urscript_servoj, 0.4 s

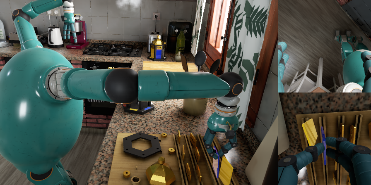R joints 96 112 -94 75 -71 85 19, 345 -671 123, 2 -2 -100, -80 61 -2, 0, tips 0 -8 143, 12 8 144, -12 7 145. L joints 41 122 11 113 -43 110 -50, 261 354 327, 0 0 -100, 0 -100 0, 126, tips 0 75 145, 12 -74 147, -12 -74 147. Torso joints 466. Base. Camera -215 -996 580, 54 74 -40, 81 -58 3
servoj([1.6724, 1.9561, -1.6335, 1.3087, -1.2472, 1.4751, 0.3302]) # right
rq_move(255) # right
set_thumb([0.000, -0.008, 0.143]) # right
set_index([0.012, 0.008, 0.144]) # right
set_middle([-0.012, 0.007, 0.145]) # right
servoj([0.7157, 2.1269, 0.1939, 1.9782, -0.7558, 1.9156, -0.8781]) # left
rq_move(0) # left
set_thumb([0.000, 0.075, 0.145]) # left
set_index([0.012, -0.074, 0.147]) # left
set_middle([-0.012, -0.074, 0.147]) # left
set_torso([0.466])
set_base([0.000, 0.000, 0.0000])

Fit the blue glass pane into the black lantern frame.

servoj([1.7292, 1.9633, -1.4856, 1.5705, -1.2825, 1.6070, 0.7369]) # right
set_thumb([0.000, 0.007, 0.135]) # right
set_index([0.012, -0.003, 0.139]) # right
set_middle([-0.012, -0.006, 0.139]) # right
set_base([0.000, 0.000, -0.0002])
